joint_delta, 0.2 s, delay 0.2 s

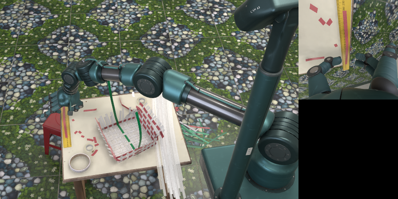R joints -52 79 39 -5 46 -36, 536 689 66, 13 26 -96, -5 97 26, 33, tips 0 -26 128, 35 98 133, 12 25 131, -12 25 131, -35 103 129. Camera -636 563 1339, 67 -14 -73, -18 -98 2

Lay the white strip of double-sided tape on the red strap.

R502501495499504499519t500490502i500505495m500509502r500509502l500500500
